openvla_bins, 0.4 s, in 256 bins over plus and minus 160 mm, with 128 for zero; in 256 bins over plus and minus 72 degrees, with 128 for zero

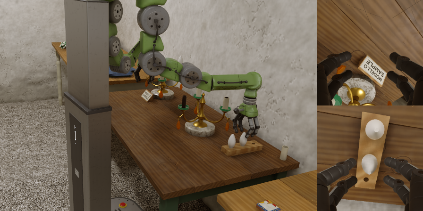R 411 128 1525, -5 94 35, -56 -32 77, 46, tips 18 -30 146, 18 32 147, -18 32 147, -18 -32 147. L -92 -161 2055, -5 94 34, -93 -17 33, 63, tips 19 40 147, 18 -39 146, -18 -40 147, -18 40 146. Base. Camera 722, 5 -94 -34

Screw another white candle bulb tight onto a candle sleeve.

127 151 136 127 128 128 65 128 133 128 128 123 128 128 123 128 128 133 128 128 128 128 128 128 128 129 128 128 128 128 128 128 128 128 128 128 128 128 128 128 128
